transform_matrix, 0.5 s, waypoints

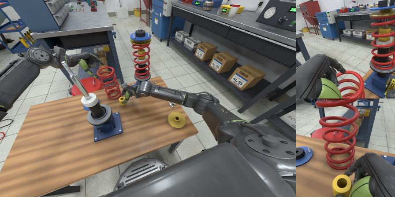R 551 -13 686, 0 57 -82, 100 0 0, 22, tips 15 20 124, 15 71 126, 6 44 70, -10 40 62, -21 39 56. L 633 67 881, -7 -55 -83, -84 48 -25, 50, tips 15 -2 125, 15 -91 126, 6 -44 74, -10 -40 66, -22 -39 60. Base. Camera 95 -26 1205, 60 -22 -77, -34 -94 0
right matrix: 0.000 1.000 0.000 0.551 0.819 0.000 0.573 -0.013 0.573 0.000 -0.819 0.686; gripper: 0.022; thumb: 0.015 0.020 0.124; index: 0.015 0.071 0.126; middle: 0.006 0.044 0.070; ring: -0.010 0.040 0.062; little: -0.021 0.039 0.056
left matrix: -0.543 -0.837 -0.066 0.633 -0.681 0.485 -0.549 0.067 0.491 -0.253 -0.833 0.881; gripper: 0.050; thumb: 0.015 -0.002 0.125; index: 0.015 -0.091 0.126; middle: 0.006 -0.044 0.074; ring: -0.010 -0.040 0.066; little: -0.022 -0.039 0.060
base: 0.000 0.000 0.000

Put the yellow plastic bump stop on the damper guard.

right matrix: -0.014 1.000 -0.009 0.542 0.820 0.016 0.572 -0.010 0.572 0.000 -0.820 0.794; gripper: 0.007; thumb: 0.016 0.038 0.120; index: 0.017 0.053 0.121; middle: 0.006 0.044 0.065; ring: -0.010 0.041 0.058; little: -0.021 0.040 0.052
left matrix: -0.542 -0.837 -0.066 0.633 -0.681 0.485 -0.548 0.067 0.491 -0.253 -0.834 0.881; little: -0.021 -0.039 0.060
